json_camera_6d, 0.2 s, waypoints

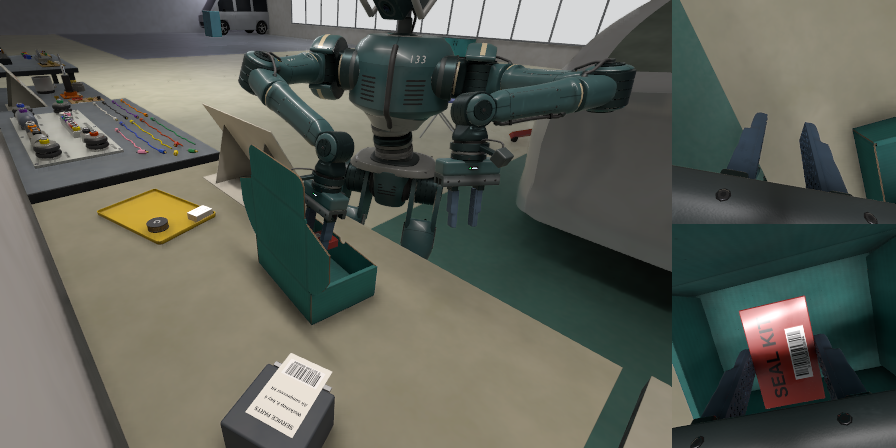R -46 34 804, -21 90 39, -57 -44 70, 54. L 251 -7 718, 1 96 29, -99 5 -11, 32. Base. Camera 554, 3 -86 -51
{"right": {"position": [-0.046, 0.034, 0.804], "rotation": [-0.795, 0.075, -0.602, -0.569, -0.438, 0.696], "gripper": 0.054}, "left": {"position": [0.251, -0.007, 0.718], "rotation": [0.119, 0.289, -0.950, -0.993, 0.048, -0.110], "gripper": 0.032}, "base": [0.000, 0.000, 0.000]}

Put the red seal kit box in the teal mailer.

{"right": {"position": [-0.048, 0.065, 0.822], "rotation": [-0.795, 0.077, -0.602, -0.569, -0.438, 0.696], "gripper": 0.051}, "left": {"position": [0.251, -0.007, 0.718], "rotation": [0.119, 0.289, -0.950, -0.993, 0.048, -0.110], "gripper": 0.032}, "base": [0.000, 0.000, 0.000]}
